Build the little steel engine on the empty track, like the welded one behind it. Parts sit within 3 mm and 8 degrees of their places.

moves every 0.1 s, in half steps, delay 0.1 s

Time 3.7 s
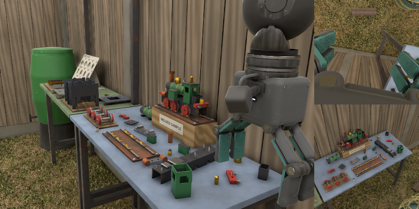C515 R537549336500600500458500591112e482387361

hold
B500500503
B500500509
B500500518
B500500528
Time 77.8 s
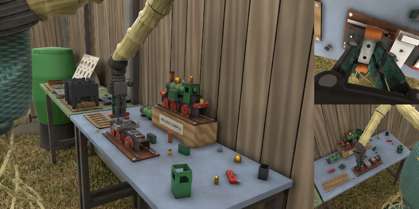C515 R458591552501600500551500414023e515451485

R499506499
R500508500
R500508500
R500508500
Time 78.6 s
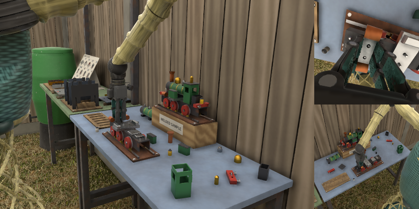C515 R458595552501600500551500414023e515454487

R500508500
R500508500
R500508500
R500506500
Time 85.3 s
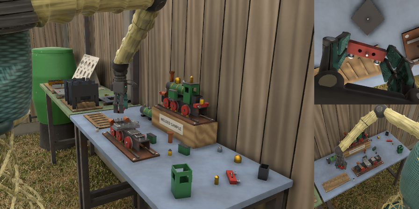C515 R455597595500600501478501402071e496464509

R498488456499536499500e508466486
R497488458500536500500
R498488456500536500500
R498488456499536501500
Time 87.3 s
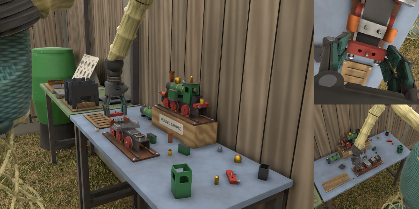C515 R453593560501600500414500449071e495440501

R501506499
R500506500
R499508501
R499508501
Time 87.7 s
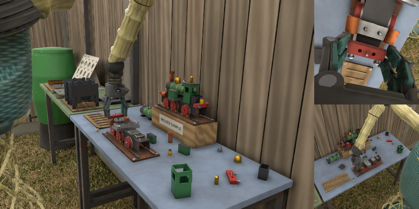C515 R453595560500600500414500449071e495441502

R500506500
R500506500
R500508500
R500508500
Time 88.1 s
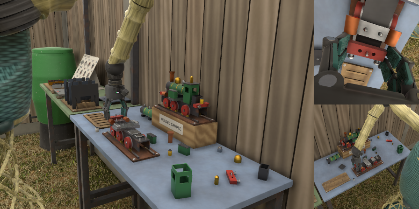C515 R453597560500600500414500449071e495443503

R500506500
hold
R499500499
hold
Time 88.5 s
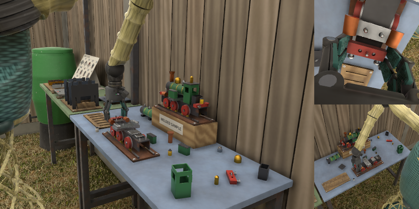C515 R453599560500600501414500449071e495443503

hold
R500500500500500500510
hold
hold
hold
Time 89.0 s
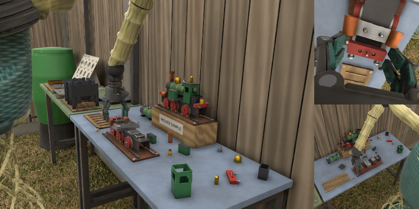C515 R453599560500600500414500449082e495443503

hold
hold
R500488500
R501476499
R508462491e517476474
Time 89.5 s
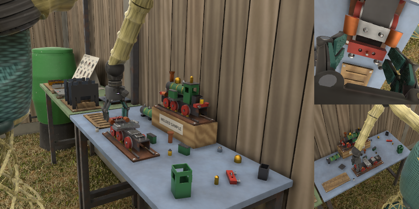C515 R454596560500600500414500449082e495441502

R520458480500498500500
R545466460500494500500
R567476443500492500500
R574490433500488500500e555482433
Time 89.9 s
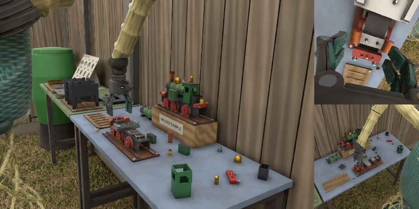C515 R463589552500600501416500446082e502434492

R579498429500484500500e559492429
R581504429500480500500e557498427
R581508429499478499506e553500429
R580510427499478499500e552504427
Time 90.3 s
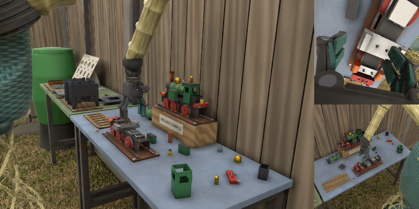C515 R480589536500600501424500435083e514433476

R579510431499476499500e549504427
R580510430499476499500e547506423
R581510429499476499500
R581508429500476500500
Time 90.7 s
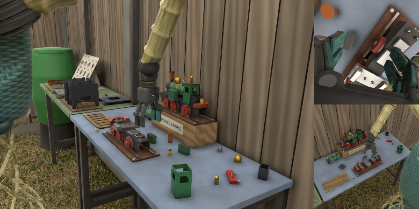C515 R497592521500600501437500422088e525434459

R580508430500476500500e539508415
R579510431499476499500e537512416
R580510430499476499500e532512416
R580510430499476499500e527512415
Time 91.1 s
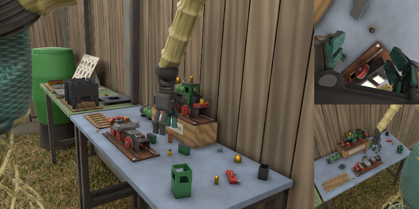C515 R515594505499600501453500412088e533437440

R580510430499476499500e525514415
R580508430499476499500e522516415
R580508427499476499500e519516412
R579510429500478500500e515518414
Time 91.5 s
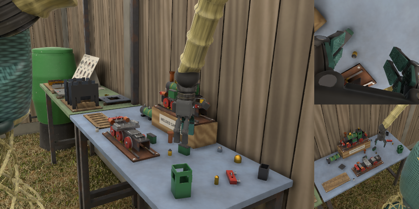C515 R532596490500600500470500405088e538440420

R579510429500478500500e512520416
R580510430499476499500e509522416
R580510430500478497500e506524419
R577516430500482497500e505528426
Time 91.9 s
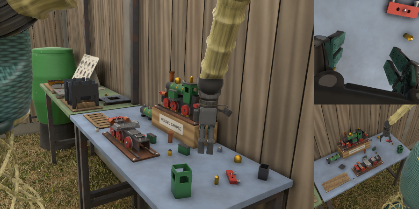C515 R550598474499600501487501401088e540446401

R576520431499486499500e504532433
R567528440499490499500e504534448
R555532453500494500500
R534530471
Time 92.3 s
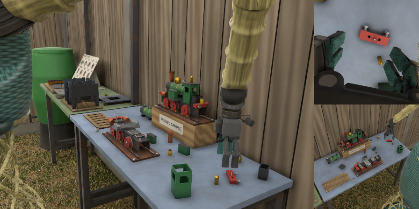C515 R564604461499600500495500400088e541453389

R515524487
R503512497
R500502500
hold
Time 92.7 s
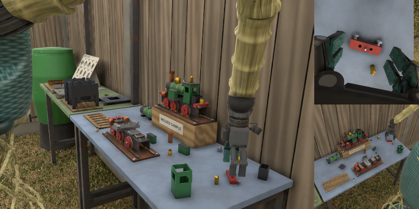C515 R566608459499600500495500400088e542456389

hold
hold
hold
R497498503
hold
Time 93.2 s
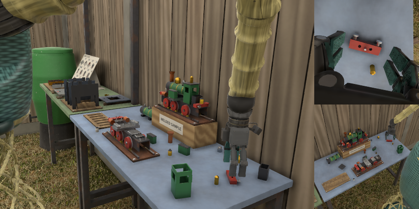C515 R566608459499600500495500400088e542455389

hold
R499498501
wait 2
R499506501
R499516501
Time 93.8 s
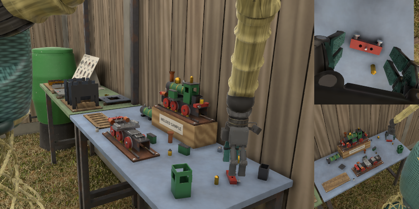C515 R566608460500600500495500400088e542456390

R499528501
R499534501
R499530501
R497520500e504516507
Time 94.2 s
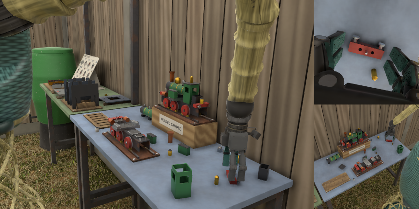C515 R566614460499600500495500400088e543459394

hold
hold
hold
R499500501500500500473
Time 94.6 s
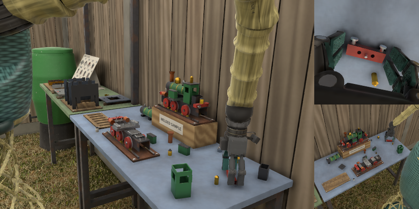C515 R566616460499600500495500400088e543460394

hold
hold
hold
hold
